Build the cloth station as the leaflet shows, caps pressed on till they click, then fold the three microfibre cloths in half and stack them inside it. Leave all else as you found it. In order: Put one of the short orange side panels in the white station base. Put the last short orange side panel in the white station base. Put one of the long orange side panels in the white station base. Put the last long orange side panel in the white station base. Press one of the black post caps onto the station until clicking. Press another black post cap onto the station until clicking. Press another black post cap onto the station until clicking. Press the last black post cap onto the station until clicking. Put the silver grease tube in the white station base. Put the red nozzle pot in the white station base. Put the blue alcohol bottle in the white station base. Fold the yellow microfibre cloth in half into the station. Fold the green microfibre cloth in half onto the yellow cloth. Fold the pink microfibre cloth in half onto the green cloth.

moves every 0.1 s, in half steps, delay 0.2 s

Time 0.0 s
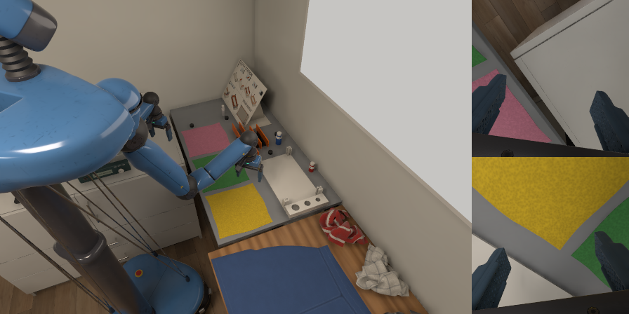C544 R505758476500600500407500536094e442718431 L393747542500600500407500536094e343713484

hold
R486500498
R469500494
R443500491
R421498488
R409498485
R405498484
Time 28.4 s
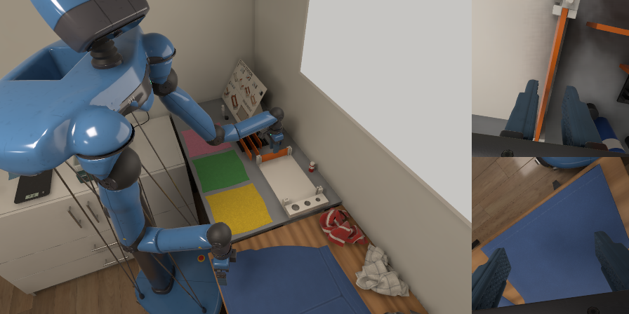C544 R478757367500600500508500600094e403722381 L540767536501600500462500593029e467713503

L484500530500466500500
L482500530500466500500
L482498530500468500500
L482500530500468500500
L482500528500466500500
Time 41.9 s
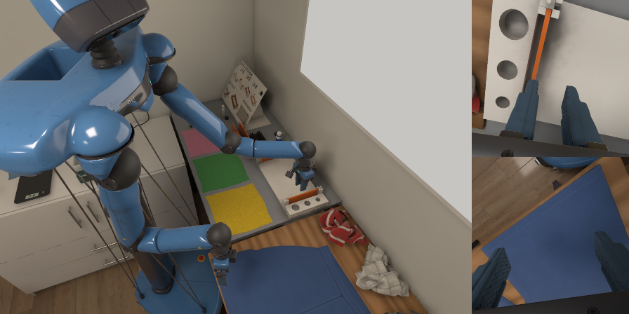C544 R478757367500600500508500600094e403722381 L563766469501600500457500590029e485703478

L448502580502464500500
L446502578502466500500
L446500578500466502500
L448500578500466502500
L448500578500466500500
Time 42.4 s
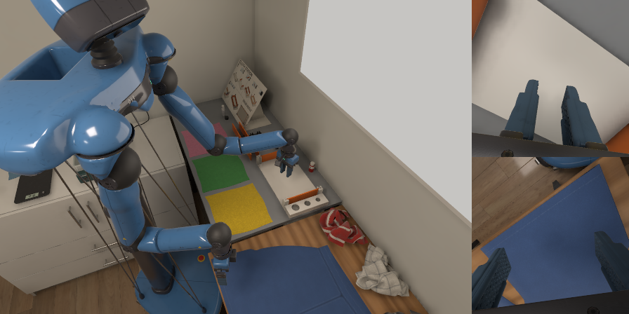C544 R478757367500600500508500600094e403722381 L547766493500600500428500569029e467715488

L448500578502466500500
L448500578502468502500
L448500578500468500500
L448500578500466500500
L448500578502466502500
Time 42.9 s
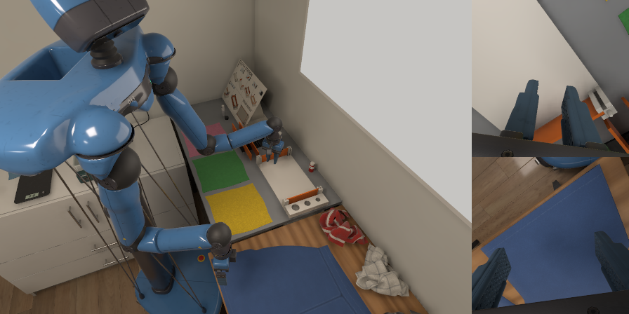C544 R478757367500600500508500600094e403722381 L532766515500600500409501542029e456719493

L448500578502466502500
L448500578500466500500
L448500576500468500500
L450500576502468500500
L448500578502466500500
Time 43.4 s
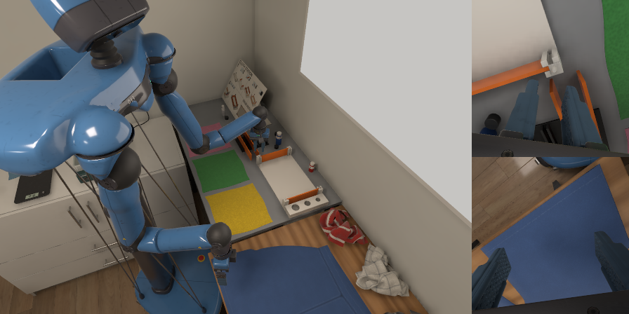C544 R478757367500600500508500600094e403722381 L518766536500600499401500511029e449720498

L448500578500466500500
L448500578500466500500
L448500578502468502500
L453504573502468502500
L458512565502472500500
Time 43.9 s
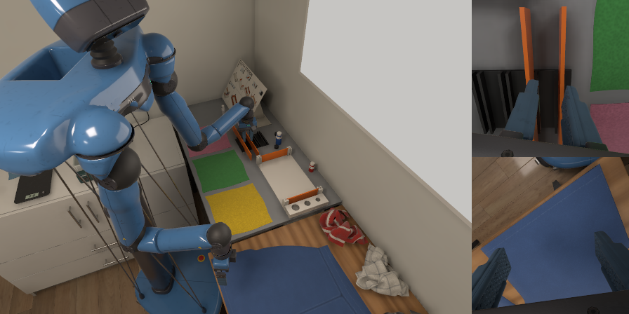C544 R478757367500600500508500600094e403722381 L503766558500600500402500479029e446720503

L473526539500484500500
L490534513500494500500
L500522502
hold
hold
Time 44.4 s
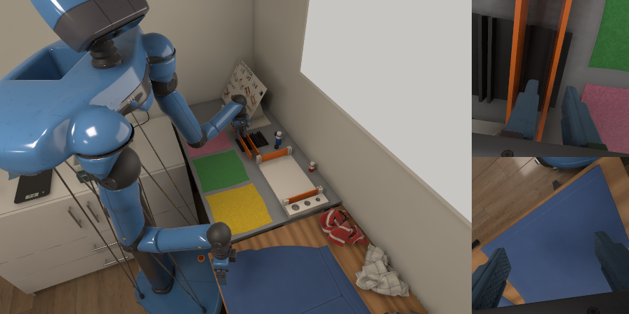C544 R478757367500600500508500600094e403722381 L497772567500600499406500465029e445719506

hold
L500516498
L500534498
L500538500
L500534500
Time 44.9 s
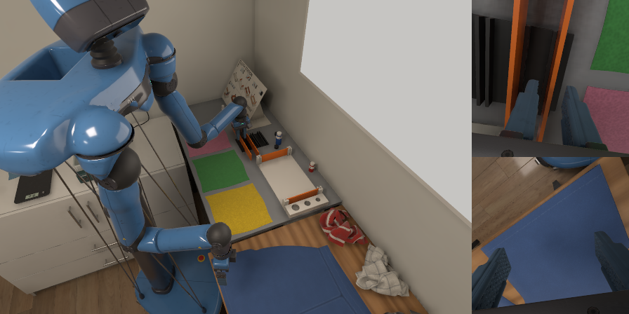C544 R478757367500600500508500600094e403722381 L497775567500600500406500465029e445720506

L500520500
L500506498
hold
hold
L498500500500500500472
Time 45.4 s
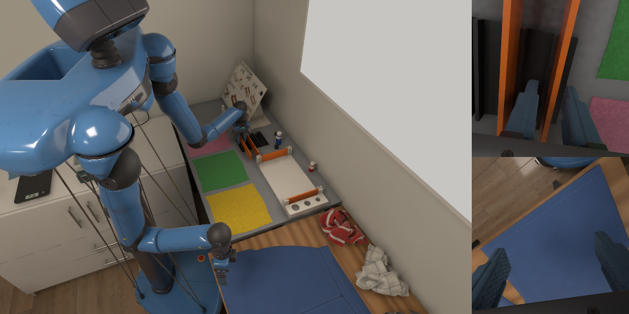C544 R478757367500600500508500600094e403722381 L497781567500600500406500465029e445720506

hold
hold
hold
hold
hold
hold
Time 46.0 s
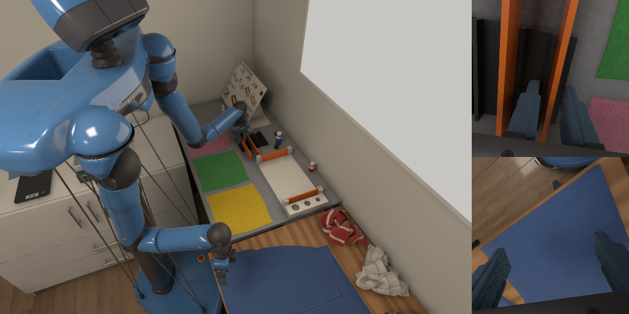C544 R478757367500600500508500600094e403722381 L497781567500600500406500465011e445720506

hold
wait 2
L500482500
L500464500
L500444500
L500430498
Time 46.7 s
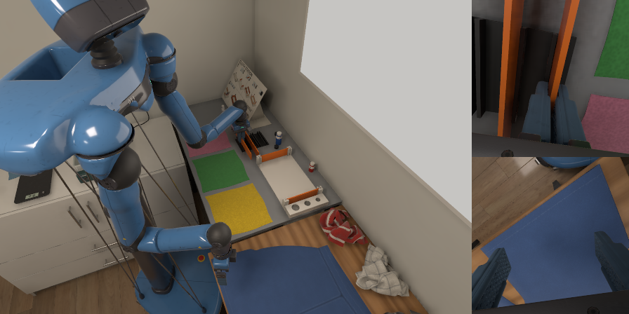C544 R478757367500600500508500600094e403722381 L497778567500600500406500465009e445720506

L505434491
L513446479
L523468463
L533486446
L538496436
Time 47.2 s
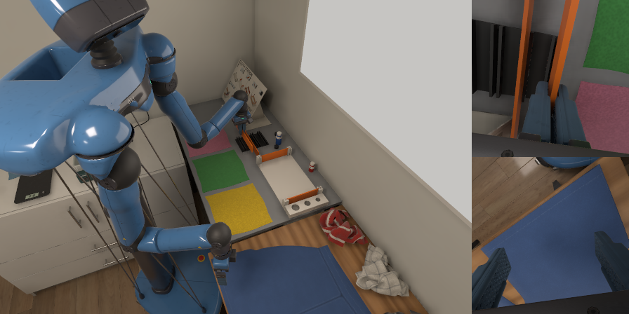C544 R478757367500600500508500600094e403722381 L499762564500600500406500465009e446720506

L539498434
L539500432
L539500432
L539500434
L538500438
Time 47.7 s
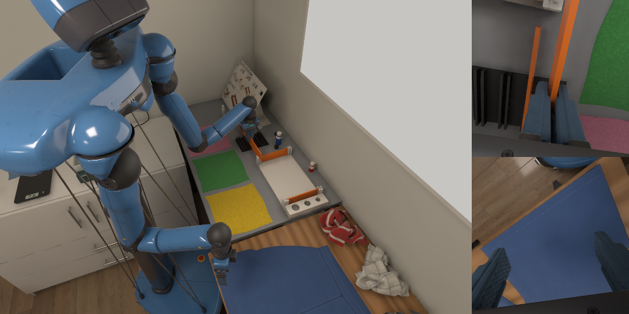C544 R478757367500600500508500600094e403722381 L511761544500600500406500465009e447721499

L531500449
L521498462
L510498481
hold
L500500500
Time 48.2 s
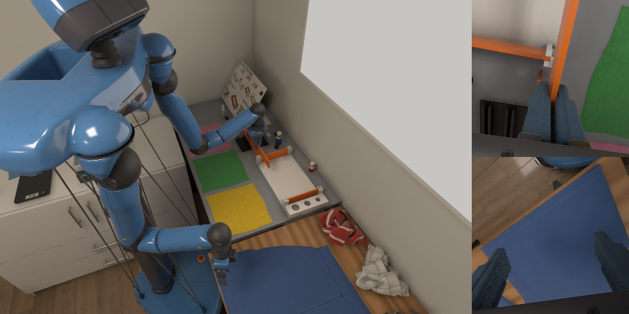C544 R478757367500600500508500600094e403722381 L518761532500600500406500465009e448721496

hold
L500498498
L506498485
L512500469
L516500450
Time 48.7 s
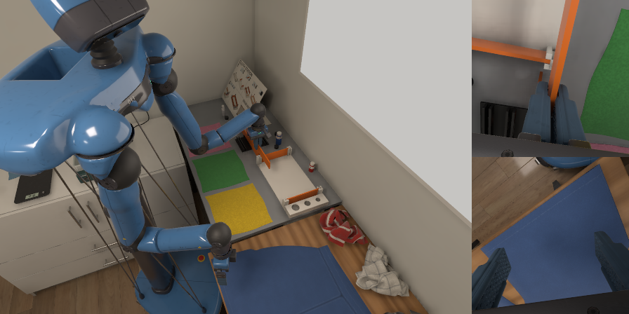C544 R478757367500600500508500600094e403722381 L518761531500600500406500465009e449721496

L522498436500502500500
L525498433
L525498431
L525500431
L525500433
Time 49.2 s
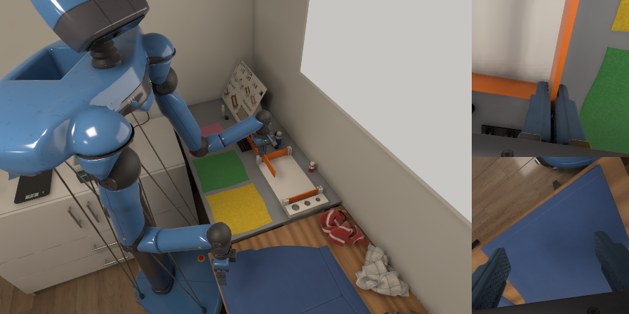C544 R478757367500600500508500600094e403722381 L524761516500600500406500466009e449721493

L525498433
L523500432498500502500
L522504434
L521510444
L512520467
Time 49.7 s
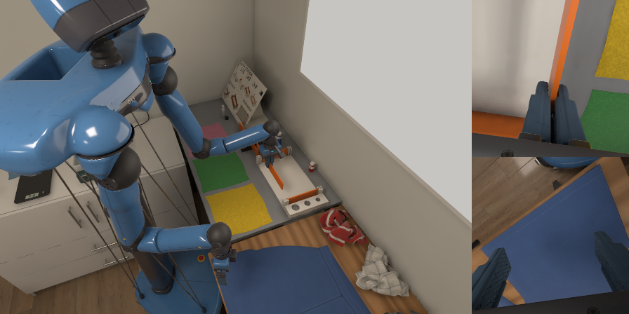C544 R478757367500600500508500600094e403722381 L531762497499600500406499466009e453720489

L503526488
L500518498
hold
hold
hold
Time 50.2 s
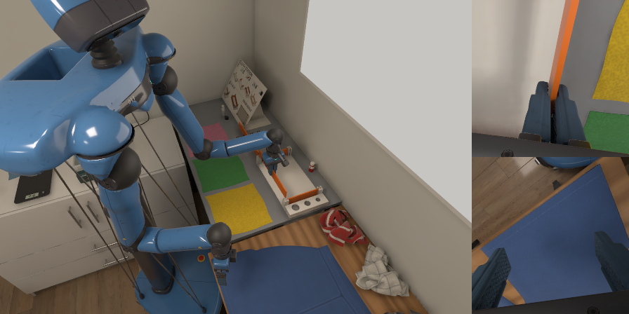C544 R478757367500600500508500600094e403722381 L533767491499600500406499466009e455720487

L498502500
L498506500
L498508500
L500508502
L500508502
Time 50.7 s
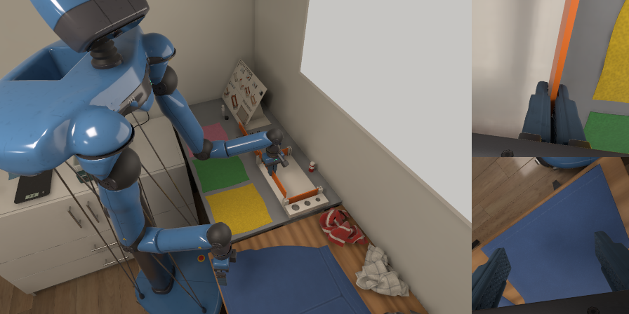C544 R478757367500600500508500600094e403722381 L533768491499600500406499466009e454720487

L500508500
L500504498502500500500
hold
hold
hold
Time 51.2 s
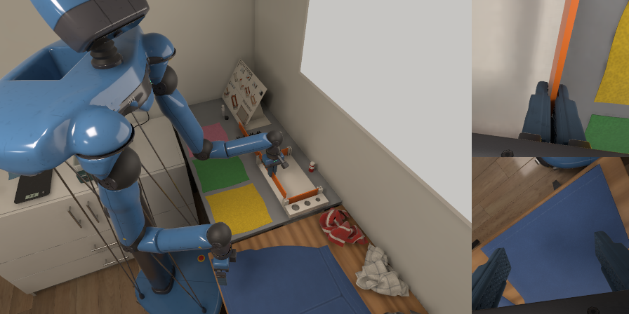C544 R478757367500600500508500600094e403722381 L533769491499600500406499466009e454720487

L498504500
L498510500
L500516500
L500518500
L500520500
L500522500
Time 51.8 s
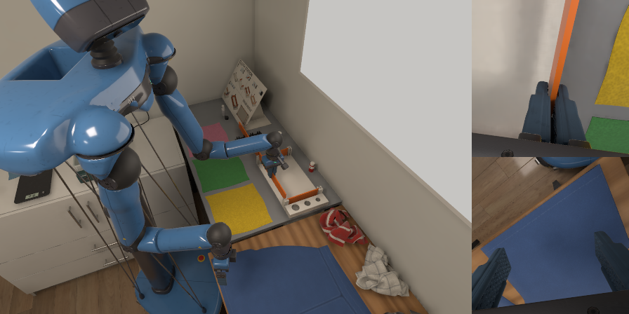C544 R478757367500600500508500600094e403722381 L533772491499600500406499466009e454720487

L500520500
L500520500
L498520500
L498520500
L500516500
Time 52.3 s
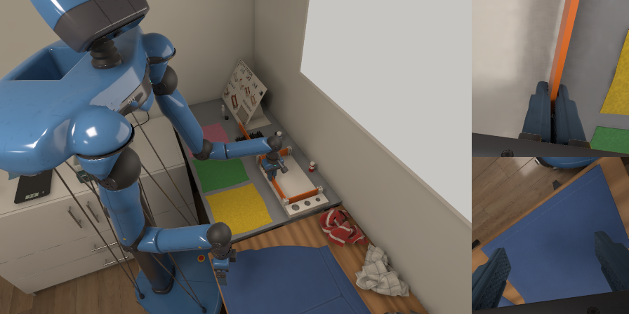C544 R478757367500600500508500600094e403722381 L533778491499600500406499466009e454720487

L500512500498500500500
hold
hold
hold
L498506500
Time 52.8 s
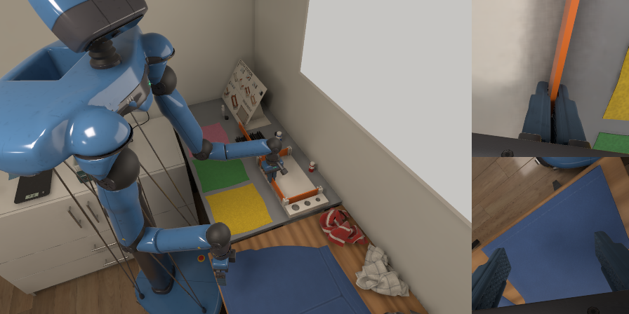C544 R478757367500600500508500600094e403722381 L533780491500600500406500466009e454720487

L498500500
hold
hold
hold
L498500500500500500519
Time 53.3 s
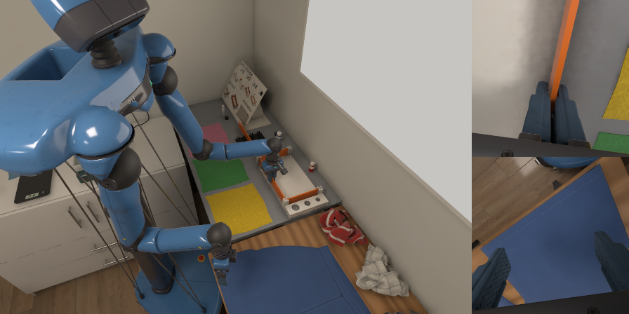C544 R478758367500600500508500600094e403722381 L533780491499600500406499466009e454720487

hold
L500500500
hold
hold
hold
hold
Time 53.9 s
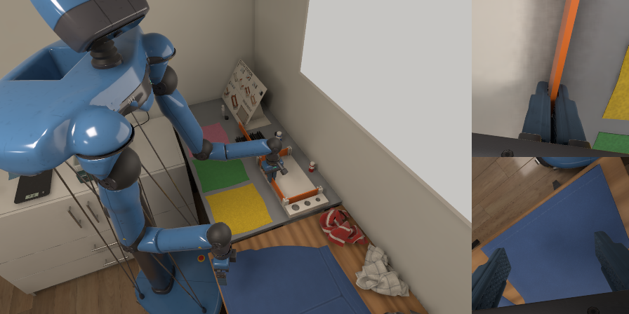C544 R478757367500600500508500600094e403722381 L533780491499600500406499466009e454720487

hold
hold
hold
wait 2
L500480500
L500458502
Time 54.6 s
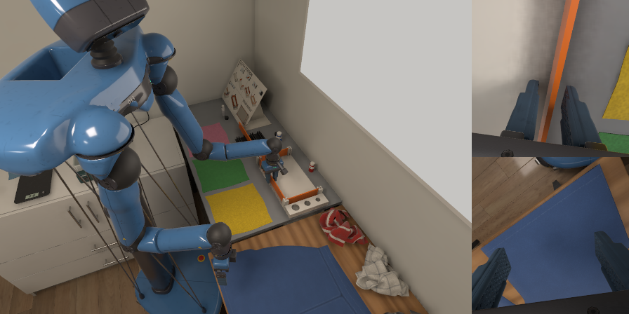C544 R478757367500600500508500600094e403722381 L533780491499600500406499466028e454720487

L497442508500500498500
L493436521
L484456546
L477480572
L473496585
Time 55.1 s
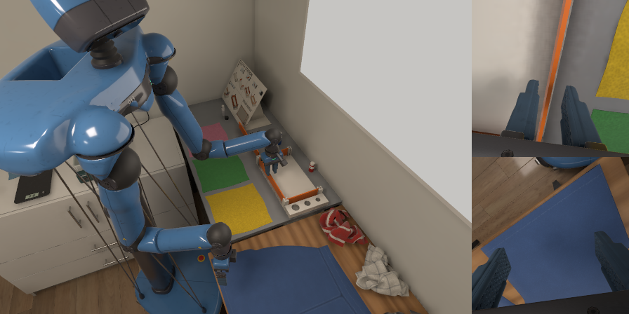C544 R478757367500600500508500600094e403722381 L532767494500600500406500466028e453720487

L473500589
L471500589
L471500589
L471500589
L473500589
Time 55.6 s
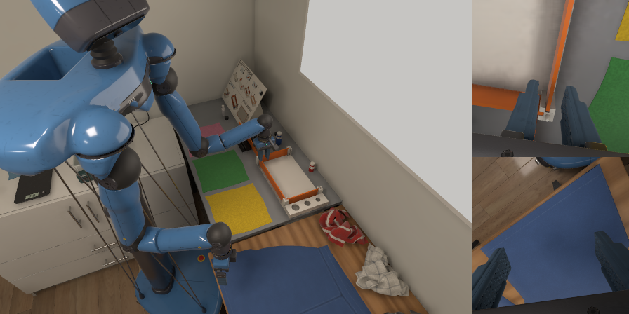C544 R478757367500600500508500600094e403722381 L524766518500600500406500466028e450721492

L473500589
L473500589
L473498589
L471498589
L471500589
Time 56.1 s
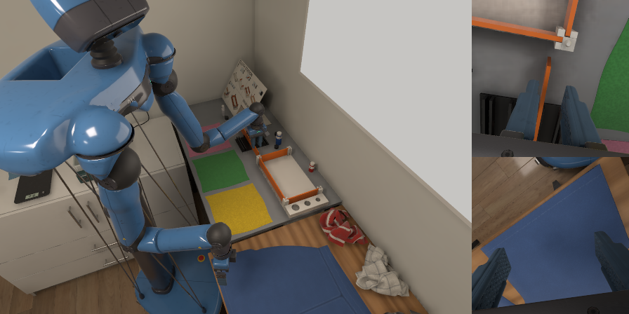C544 R478757367500600500508500600094e403722381 L516766543500600500406500466028e450720499

L471500587
L473504583
L477512574
L486524545
L496534516
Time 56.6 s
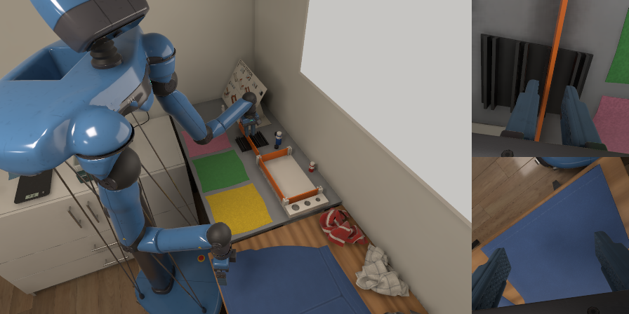C544 R478757367500600500508500600094e403722381 L508767567500600499406500466028e452717509

L500524502
hold
hold
hold
L498516500
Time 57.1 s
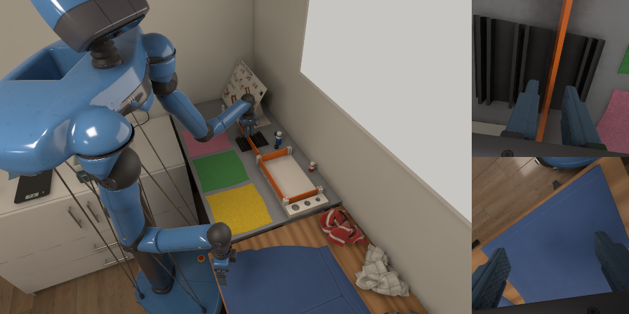C544 R478757367500600500508500600094e403722381 L507772571500600500406500466028e453716512

L500532500
L500538500
L500534500
L500520498
L500506500
